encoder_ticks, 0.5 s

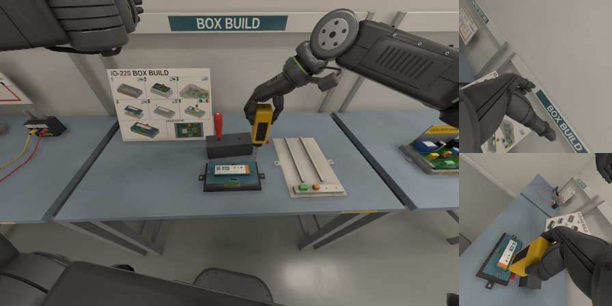R joints 107 33 -87 93 124 -69 -30, 475 -16 256, -2 -1 -100, -1 100 -1, 35, tips 10 18 104, 19 64 105, 4 67 105, -12 58 103, -23 59 91. L joints 157 56 -127 124 -139 72 0, 543 245 483, 93 -37 -1, -37 -93 4, 81, tips 13 10 103, 18 -89 104, 3 -89 105, -11 -90 102, -24 -88 86. Torso joints 678. Base. Camera 132 14 497, 66 11 -74, 17 -99 0
3271,2419,1053,3108,3456,1264,1712,35,10,18,104,19,64,105,4,67,105,-12,58,103,-23,59,91,3830,2683,602,3463,466,2867,2051,81,13,10,103,18,-89,104,3,-89,105,-11,-90,102,-24,-88,86,678,0,0,2048

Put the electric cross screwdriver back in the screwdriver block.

3413,2318,912,3067,3217,1388,2335,20,20,68,73,17,29,91,4,42,96,-8,54,101,-23,59,91,3830,2684,602,3464,467,2866,2050,81,13,10,103,18,-89,104,3,-89,105,-11,-90,102,-24,-88,86,678,0,0,2048
